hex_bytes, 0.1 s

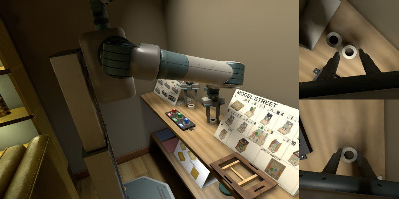R 330 629 938, 0 100 0, 100 0 4, 48. L 241 602 1173, 0 100 0, 94 0 -35, 61. Base. Camera 652, -6 41 91, 99 14 0

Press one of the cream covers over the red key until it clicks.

800800800800800800B6A80080080080080080086D800800800
